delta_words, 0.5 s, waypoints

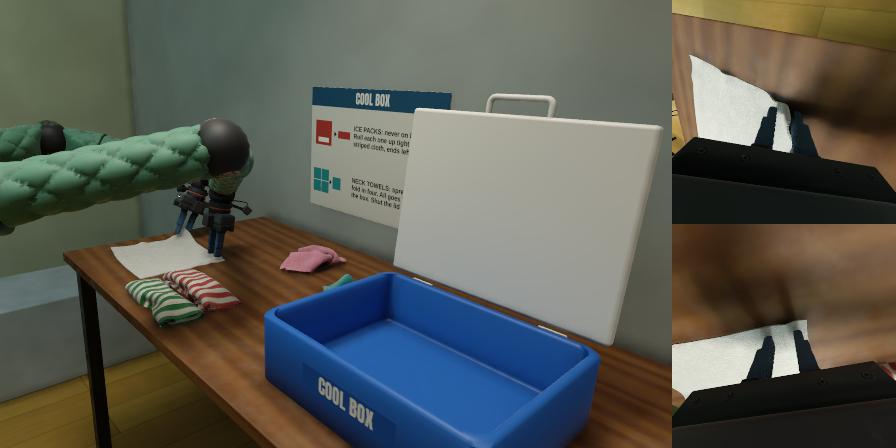R -350 500 1435, -13 98 -11, 65 0 -76, 28. L -499 496 1616, -33 90 -29, 68 44 59, 21. Camera 525, 1 27 96, 100 -3 0

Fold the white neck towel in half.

R right 3 up 24 near 1 tipaway 1 ccw 3 tipright 2 open 4 L right 14 up 11 away 23 tipaway 2 tipright 2 open 3
